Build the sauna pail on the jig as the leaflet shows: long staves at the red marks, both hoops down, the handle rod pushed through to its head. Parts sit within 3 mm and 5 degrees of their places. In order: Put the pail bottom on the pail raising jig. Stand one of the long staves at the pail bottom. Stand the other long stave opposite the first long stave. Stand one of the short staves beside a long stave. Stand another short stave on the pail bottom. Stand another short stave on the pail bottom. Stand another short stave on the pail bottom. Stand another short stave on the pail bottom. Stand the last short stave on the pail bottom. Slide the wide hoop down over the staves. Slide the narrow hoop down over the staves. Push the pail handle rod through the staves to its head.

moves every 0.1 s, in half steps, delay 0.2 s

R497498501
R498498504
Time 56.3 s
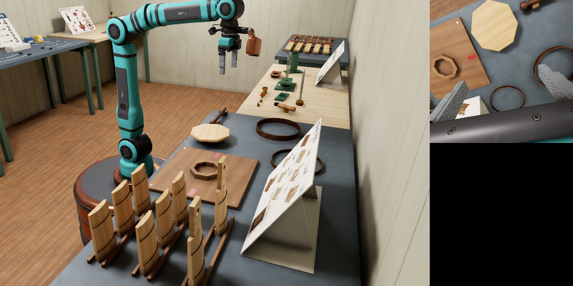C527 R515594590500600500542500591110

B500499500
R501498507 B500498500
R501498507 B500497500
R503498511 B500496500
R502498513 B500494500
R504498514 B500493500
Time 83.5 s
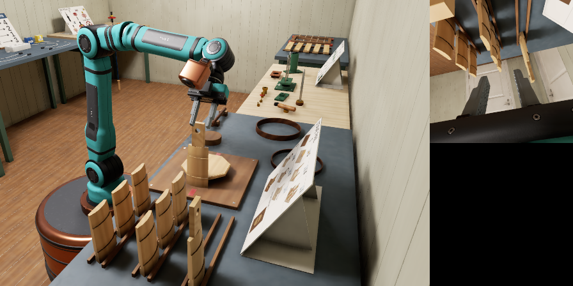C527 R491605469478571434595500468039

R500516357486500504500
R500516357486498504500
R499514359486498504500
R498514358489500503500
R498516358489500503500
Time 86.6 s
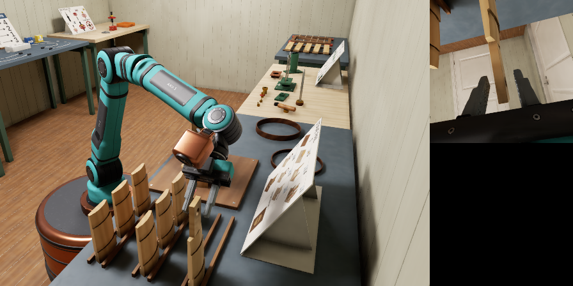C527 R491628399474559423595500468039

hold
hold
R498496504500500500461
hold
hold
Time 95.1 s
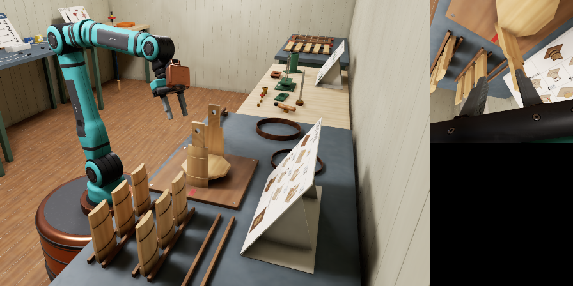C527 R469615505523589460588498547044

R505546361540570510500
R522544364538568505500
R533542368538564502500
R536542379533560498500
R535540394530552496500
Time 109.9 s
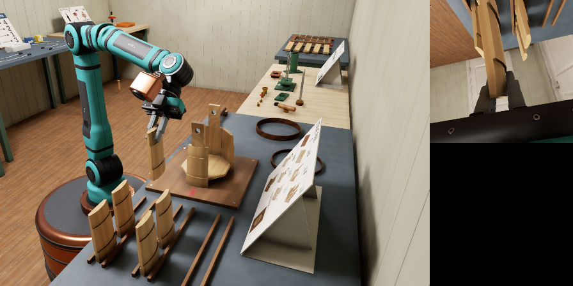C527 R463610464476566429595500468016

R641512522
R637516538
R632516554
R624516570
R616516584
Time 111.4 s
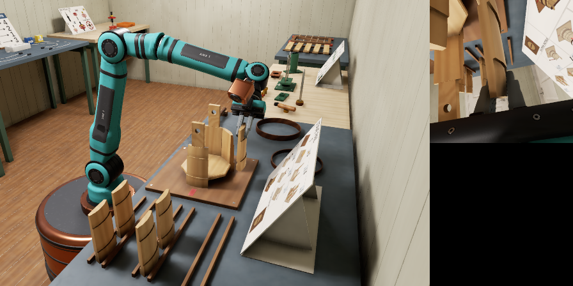C527 R524630506476566429595500468016

R480524507
hold
hold
hold
hold
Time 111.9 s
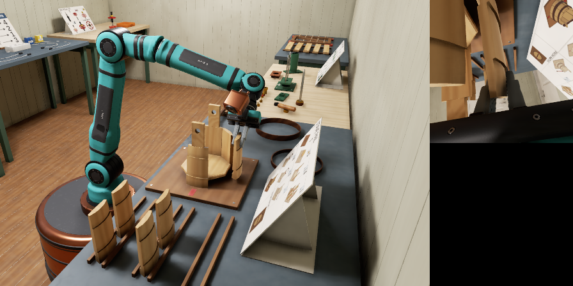C527 R521637508476566429595500468016

hold
hold
R496496500
hold
hold
R498498499
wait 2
R492506502
R485514506499500497500
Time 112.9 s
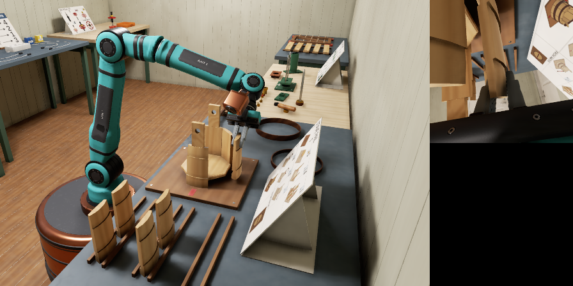C527 R521637507476566429595500468016

R479522509
R474522511500498496500
R474514511
R475506509
R480502507
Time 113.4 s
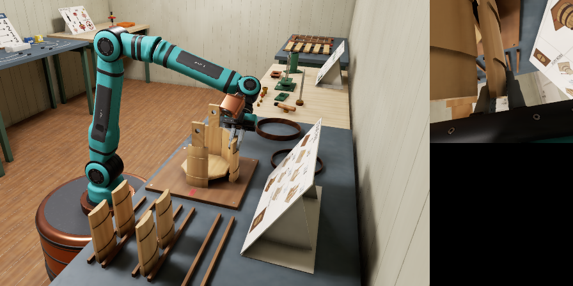C527 R517641509478566429595498469016

R483500507
hold
R492498502500500500519
hold
hold
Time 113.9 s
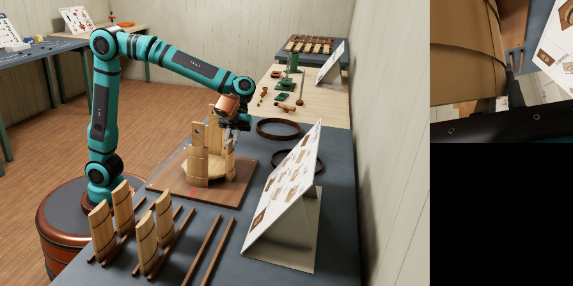C527 R514641510478566428595498469024

hold
hold
hold
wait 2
R500488504
R503476511
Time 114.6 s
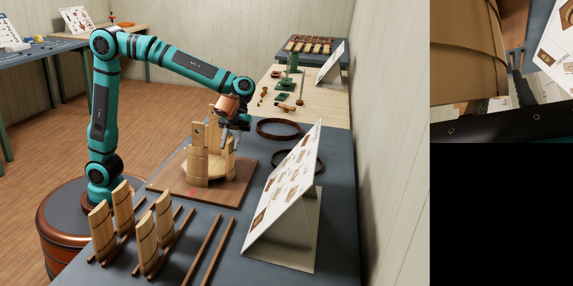C527 R514641510478567429595498469035

R505450523
R508430527
R509418505
R507420470499500502508
R503444424
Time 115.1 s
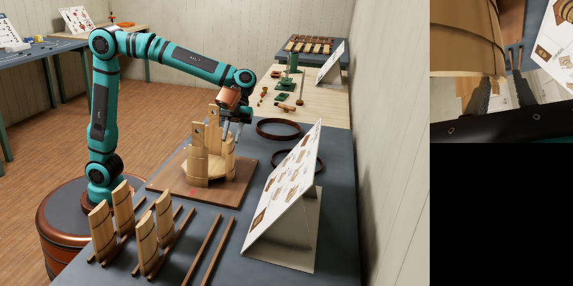C527 R516631513478566428595498469035

R494470390
R487490368
R481498360497500501500
R472502359
R462502361
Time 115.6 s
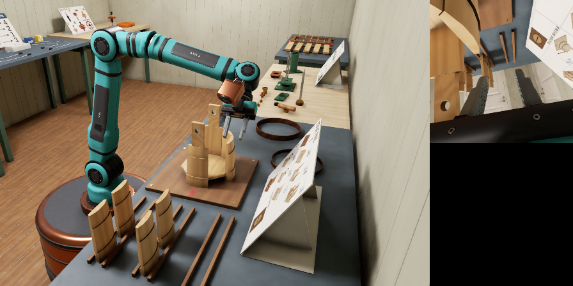C527 R516625493478566429595499469043

R447500367496500500500
R433502372495500502500
R418502383
R406504392
R395502404497500501500
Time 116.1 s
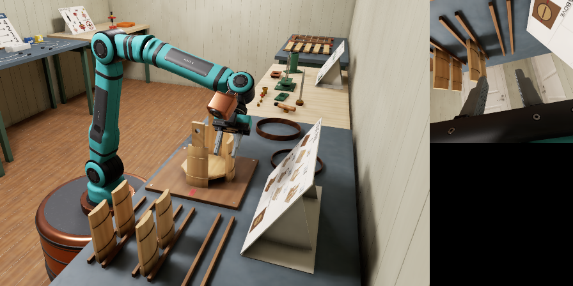C527 R506626465477565428595499469043

R386502413
R379502421496500503500
R377504429
R384506437
R399510447497500501500
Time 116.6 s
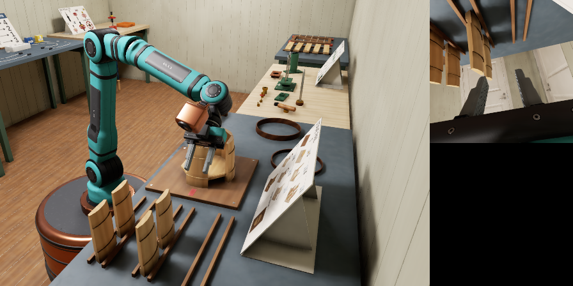C527 R484627446476564427595500469043

R424514463
R451518478
hold
hold
R495500502
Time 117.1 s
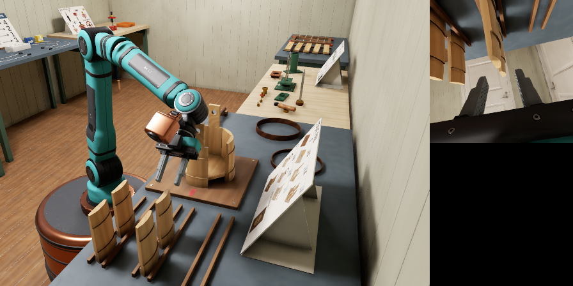C527 R470630438476563426595500469043

hold
hold
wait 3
R502496505
hold
hold
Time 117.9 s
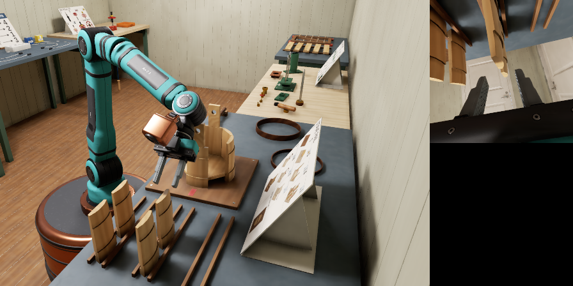C527 R469631438476563426595500469043

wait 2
R498504499
R495514493
R493530483
R490544472
R490554467
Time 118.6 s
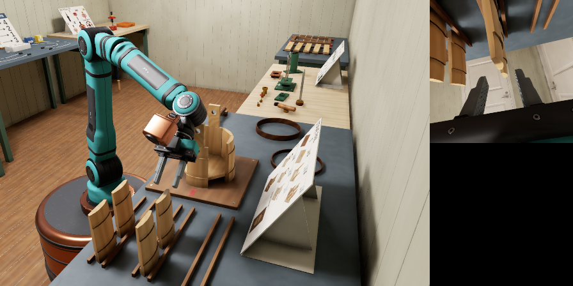C527 R469632437476563426595500469043

R489556467
R489546474
R490534481
R496518491
hold
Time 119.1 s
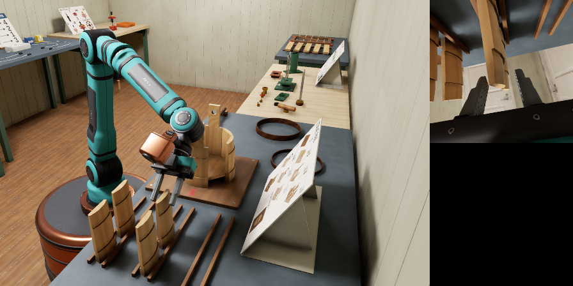C527 R467643431476563426595500469043

hold
R499498502500500500460
R499498502500500500460
R499496502500500500460
R499496502500500500480
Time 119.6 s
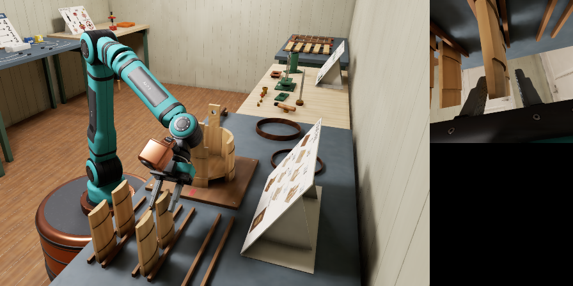C527 R467645430476563426595500469031

hold
hold
R498484504
R497468505
R502442513498504499500
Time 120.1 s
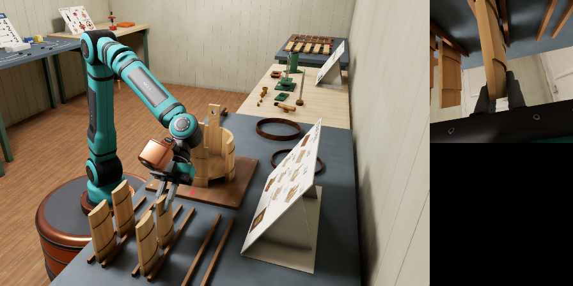C527 R467644430476563426595500469016

R512428527498510499500
R535436558500522500500
R556456585499534502500
R572480607499542502500
R579492618500546500500
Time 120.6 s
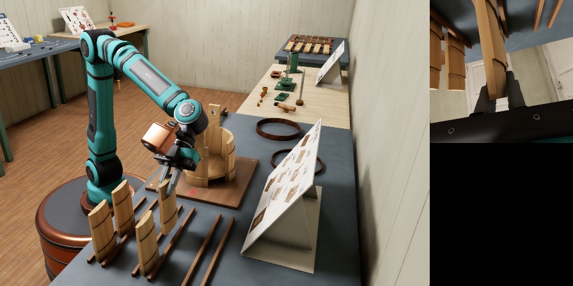C527 R471633437469563429592500460016

R581498624500548500500
R580500625502548501500
R583502625502548501500
R582502626502550501500
R582504626502550501500
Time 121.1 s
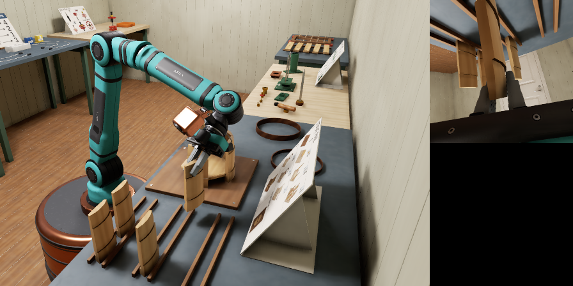C527 R487633461448563442574499433016

R580504625502548501500
R568508619502542501500
R552512606500536500500
R530512582500524500500
R511514559
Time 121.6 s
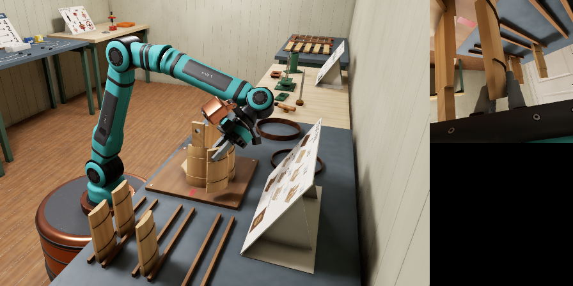C527 R501634485433563460551500414016

R500508534502508501500
hold
hold
R499500502
R499498502
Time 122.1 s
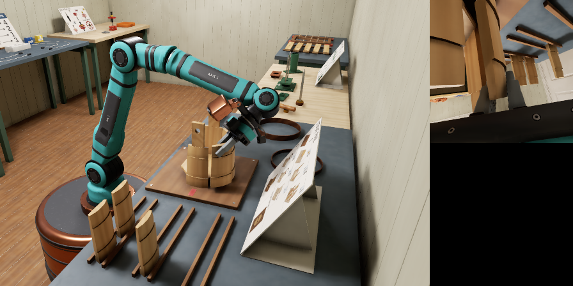C527 R503636493430562465545500411016

hold
R497502505
R495510509499500497500
R493518517497500496500
R489522524
R488520526
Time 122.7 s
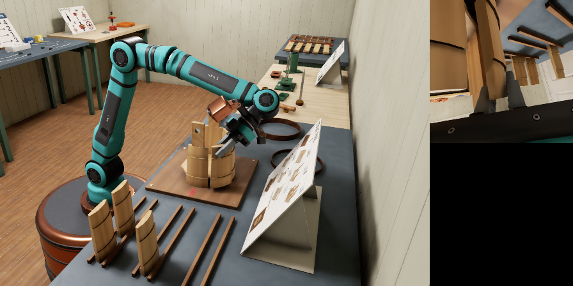C527 R502638494430563465544500410016

R488512526
R490504522
R492500519
R492498514
hold
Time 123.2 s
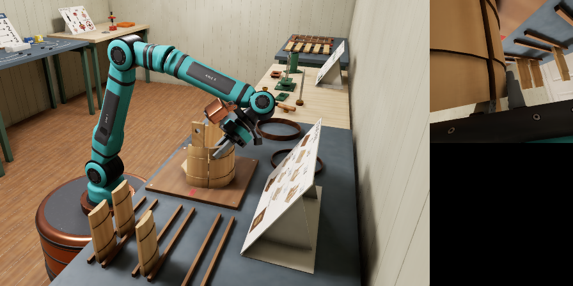C527 R500641498431563464545498411016

R495498504501500498519
hold
hold
hold
hold
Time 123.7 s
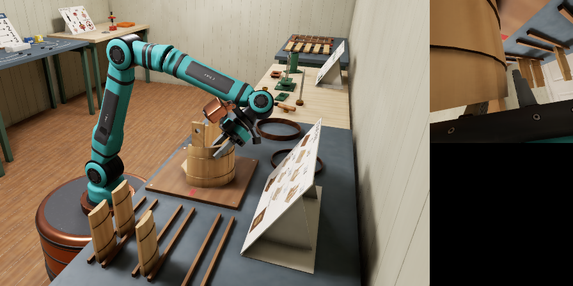C527 R500641499431564465545498411035

hold
hold
hold
R498498499
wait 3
R503488504502500496500
R512474507506500489500
R526448514510500478500
R536428513514500469508
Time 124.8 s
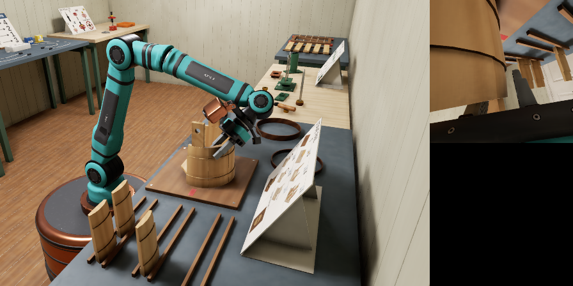C527 R500640499432564465545499411035

R525422484514492469500
R504430443513482475500
R473454403507474488500
R450476379501468498500
R433492368495466504500
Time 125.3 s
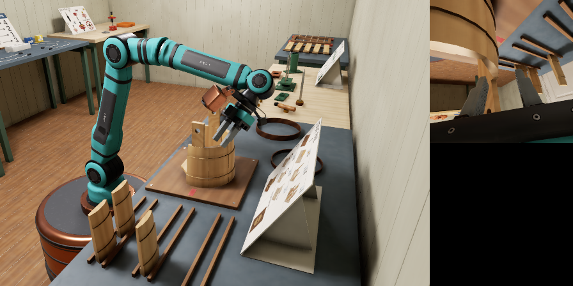C527 R505628496446578469549499413043

R422498367493464508500
R409500373491462509500
R397500385491462509500
R383500400490460510500
R373500415488460509500
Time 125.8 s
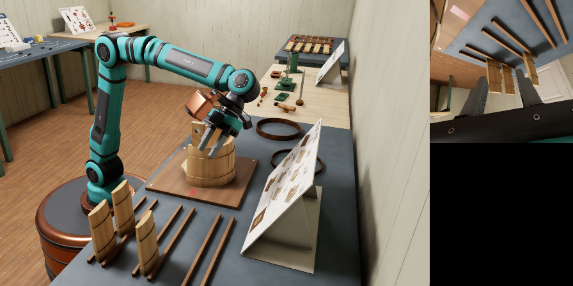C527 R491627469453576455568500427043

R364502433489460508500
R358500448489462508500
R354500464489462508500
R353502477489464508500
R362506486488468505500
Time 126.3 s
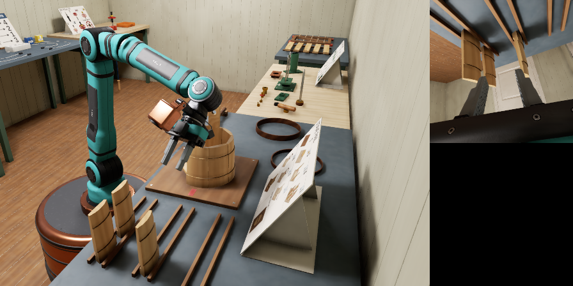C527 R465627453463570439585500448043

R376510490491472504500
R408516493492478502500
R440518497495486502500
R468514501497492501500
hold
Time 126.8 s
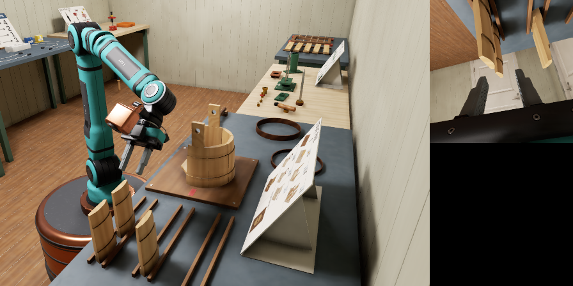C527 R441629449475565429594500467043

hold
hold
hold
R498506499
R497514494
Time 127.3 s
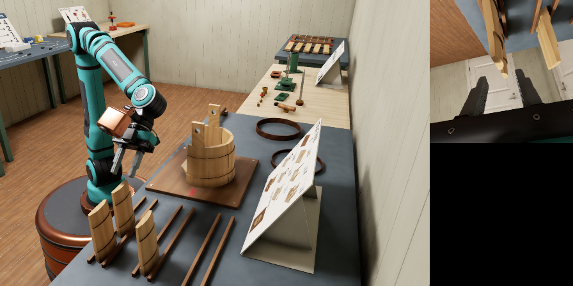C527 R438631449476565428595500469043

R492532485
R491546475
R488556468
R488556468
R489546474
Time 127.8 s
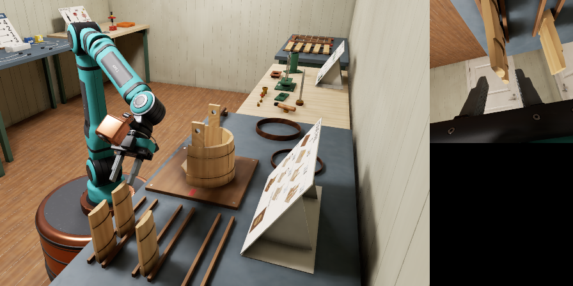C527 R437638445476565428595500469043

R492534482
hold
hold
R499500502
R499498502500500500460
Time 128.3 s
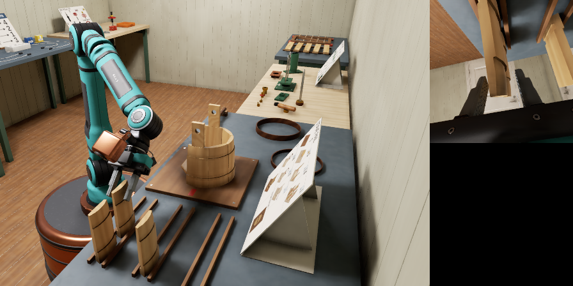C527 R436645441476565428595500469043

R499498502500500500460
R499498502500500500460
R499498502500500500480
hold
hold
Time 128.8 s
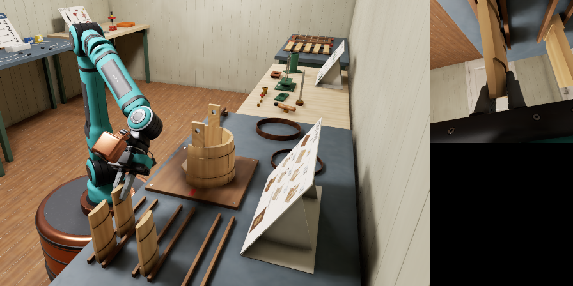C527 R436645441476565428595500469016

R497484501
R498466504
R502440513500494500500
R512424529498484499500
R530430562498462499500
R550448596498440499500
R564468621498424499500
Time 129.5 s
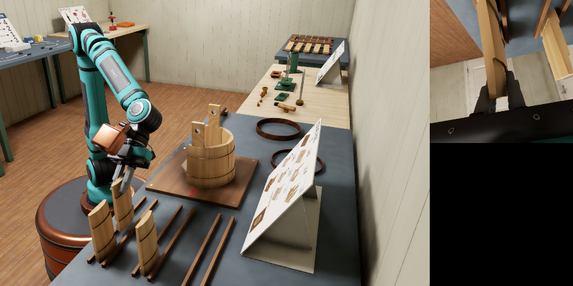C527 R437636443480565427596500473016

R568480630498420499500
R560488617498428499500
R551492598500440500500
R542494582501448498500
R539494576501454498500
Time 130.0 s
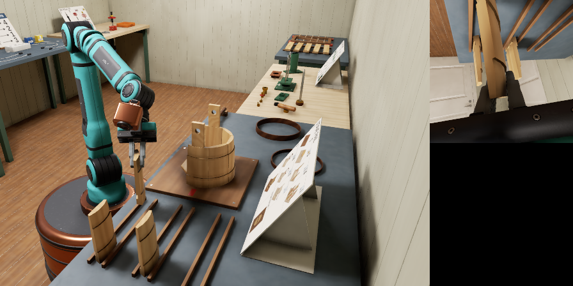C527 R448631465516564425598501522016

R535494574501456498500
R535494574501456498500
R535494574500456500500
R535494574500456500500
R534494575501456498500
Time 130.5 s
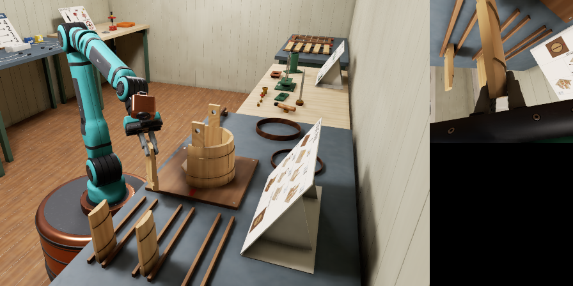C527 R456630481539565435586500551016

R534494575501456498500
R534494575501456498500
R536494581501454498500
R544494599500442500500
R553492624500430500500
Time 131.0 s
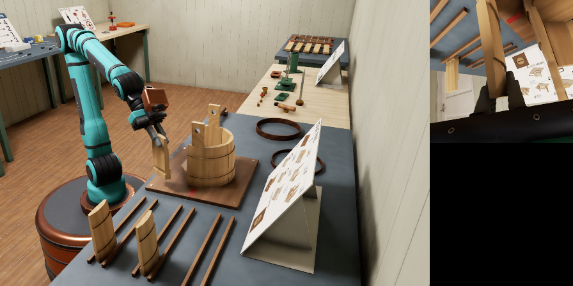C527 R463629496557565449567500574016

R560490642501418498500
R561490652501414498500
R562490654503412499500
R559490655503412499500
R556494656503410499500
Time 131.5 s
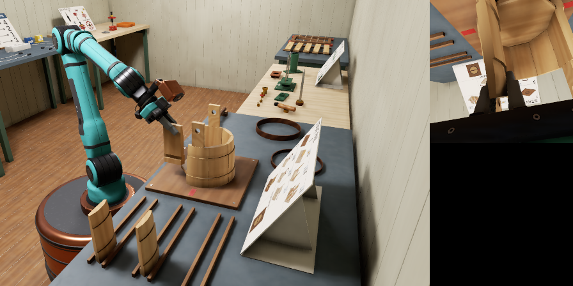C527 R473628521574565482523501597016

R551502649504412497500
R540528611504424497500
R528550565503442499500
R520554522503462499500
R514542496
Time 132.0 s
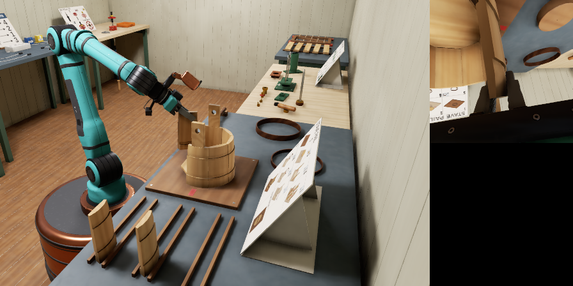C527 R483630549572565525466501594016

R507522490
R502508492
hold
hold
hold
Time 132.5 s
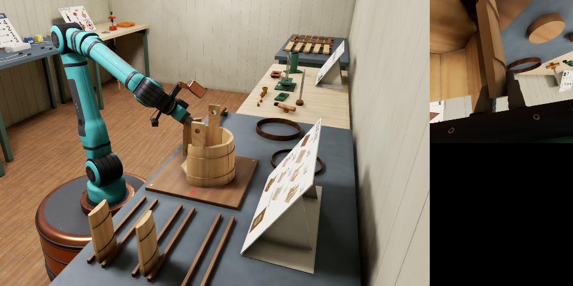C527 R486636549568565534455500589016

R503506495
R508514489502500501500
R512522482
R513522475502502501500
R511516476
